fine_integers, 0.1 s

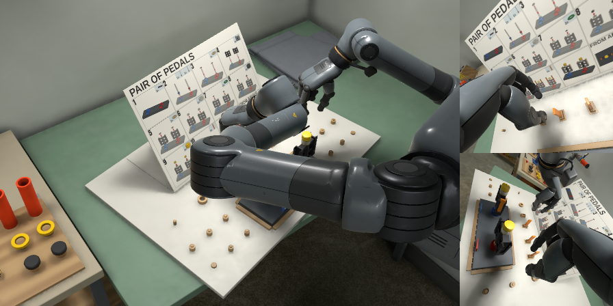R 483 -194 175, 0 1 -100, 59 81 1, 14, tips 17 25 124, 25 67 125, 6 44 75, -13 40 67. L 576 0 139, -1 0 -100, -97 -25 1, 13, tips 17 -26 123, 25 -67 125, 6 -44 75, -13 -41 67. Base. Camera -33 740 1045, 46 -54 -71, -75 -66 0
48320,-19407,17488,-9773,-29838,-96,1378,1704,2524,12390,2535,6727,12508,560,4378,7486,-1310,4019,6688,57612,-36,13916,24853,-19165,-125,1337,1667,-2551,12335,2532,-6690,12493,560,-4387,7458,-1314,-4059,6661,0,0,0

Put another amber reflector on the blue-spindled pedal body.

48281,-19411,17450,-9793,-29831,-83,1376,1734,2566,12388,2578,6672,12517,560,4377,7545,-1311,4018,6698,57994,-3,11699,24850,-19185,-23,1337,1677,-2546,12332,2514,-6696,12491,560,-4404,7384,-1324,-4062,6611,2,0,0
